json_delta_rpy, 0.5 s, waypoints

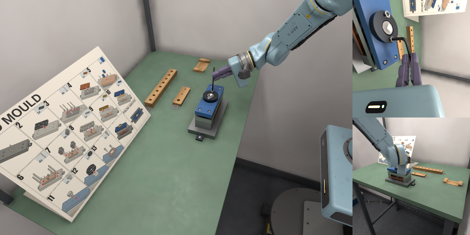R 587 -20 150, 82 38 -43, 41 13 90, 4. Camera 440 576 570, 33 -62 -71, -91 -41 -6

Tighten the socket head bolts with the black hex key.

{"arm": {"position": {"x": -6.5, "y": 0.4, "z": -0.1}, "rotation": {"roll": 0.6, "pitch": 0.2, "yaw": -8.6}, "grip": 0.00}}
